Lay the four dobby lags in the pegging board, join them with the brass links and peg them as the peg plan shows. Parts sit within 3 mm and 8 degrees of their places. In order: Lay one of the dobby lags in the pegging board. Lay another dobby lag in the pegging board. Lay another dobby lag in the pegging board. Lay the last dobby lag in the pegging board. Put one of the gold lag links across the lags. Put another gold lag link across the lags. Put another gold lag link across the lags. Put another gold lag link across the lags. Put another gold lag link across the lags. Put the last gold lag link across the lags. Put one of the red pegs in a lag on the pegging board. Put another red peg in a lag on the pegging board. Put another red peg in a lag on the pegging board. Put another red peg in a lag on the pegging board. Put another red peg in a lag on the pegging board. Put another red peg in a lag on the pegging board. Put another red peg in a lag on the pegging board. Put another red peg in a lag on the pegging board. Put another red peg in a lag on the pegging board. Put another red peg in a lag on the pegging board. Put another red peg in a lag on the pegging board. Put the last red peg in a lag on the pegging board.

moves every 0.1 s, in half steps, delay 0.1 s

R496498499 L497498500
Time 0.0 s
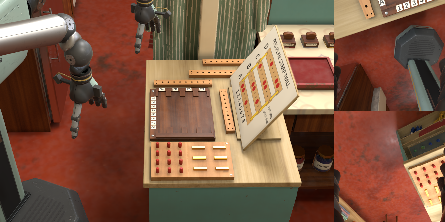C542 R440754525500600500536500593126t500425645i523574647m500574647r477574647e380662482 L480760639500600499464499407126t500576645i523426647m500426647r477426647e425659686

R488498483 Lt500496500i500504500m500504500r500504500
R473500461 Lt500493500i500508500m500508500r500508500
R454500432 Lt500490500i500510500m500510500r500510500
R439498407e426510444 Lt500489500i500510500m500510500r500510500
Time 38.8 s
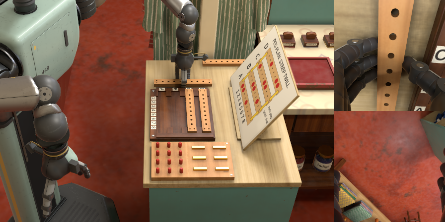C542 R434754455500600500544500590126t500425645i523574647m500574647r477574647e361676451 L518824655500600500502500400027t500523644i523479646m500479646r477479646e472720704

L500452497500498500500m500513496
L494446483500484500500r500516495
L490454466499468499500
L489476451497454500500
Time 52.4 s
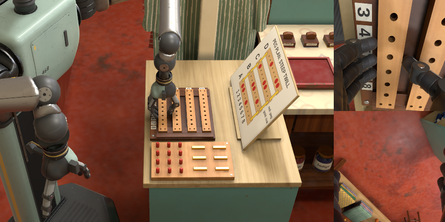C542 R434754455500600500544500590126t500425645i523574647m500574647r477574647e361676451 L497816603498600499600502502032t500526644i523476647m500476646r477476647e500715672

L497448500t500501500e497468503
L499470501m500499500e499480499
hold
L499498501
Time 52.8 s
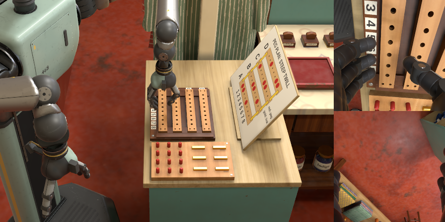C542 R434754455500600500544500590126t500425645i523574647m500574647r477574647e361676451 L496807603498600499600502502034t500527644i523475647m500475646r477475647e500711672

hold
Lt500501500i500499500m500499500r500499500
Lt500508503i500489502m500493502r500488502
Lt500523505i500463502m500477504r500463502
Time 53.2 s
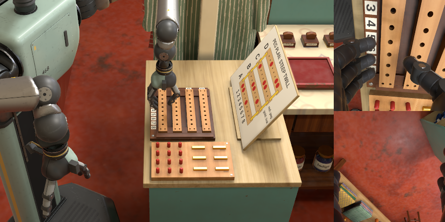C542 R434754455500600500544500590126t500425645i523574647m500574647r477574647e361676451 L497807603498600499600502502035t500527645i523474647m500474647r477474647e500711672

Lt500539503i500445495m500462502r500445495
L499500501t500539499i500438483m500461498r500443486
Lt500532496i500455480m500471496r500456481
Lt500518496i500480489
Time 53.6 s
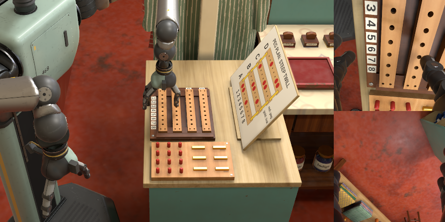C542 R434754455500600500544500590126t500425645i523574647m500574647r477574647e361676451 L497807603498600499600502502109t500562649i523415641m500436649r477417642e500711672

Lt500509497i500490493r500487490
Li500495496r500494495
L499498499t500500499i500495496m500501500
L505498489501506501500t500496499m500505500
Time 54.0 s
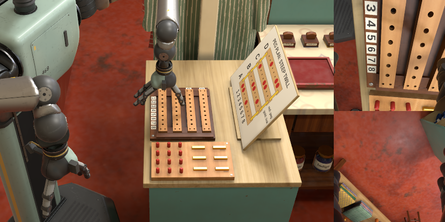C542 R434754455500600500544500590126t500425645i523574647m500574647r477574647e361676451 L497807603498600499600502502126t500574646i523399630m500426647r477398630e500711672

L509500478501514501500t500493500i500498498m500508500
L513500471500520500500t500490499m500510499
L512498470499522501500t500490499m500511499
L512498470499520501500t500491499m500511499
